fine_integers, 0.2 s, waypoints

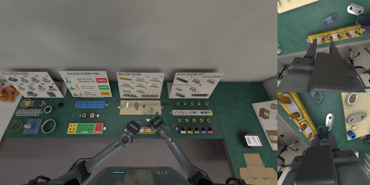R 257 -126 68, 0 -1 -100, 98 -21 0, 32. L 225 33 115, 1 0 -100, -41 -91 0, 45. Base. Head 0 69. Camera 216 0 950, 36 0 -93, 0 -100 0
25680,-12583,6811,24439,19644,-32,3208,22481,3263,11453,-30716,6527,-79,4487,0,0,0,3,11984

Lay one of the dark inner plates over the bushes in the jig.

26573,-8845,8267,23066,21330,-32,2471,23939,5149,11189,-29699,10225,-93,4487,-6,21,-2,6,11984
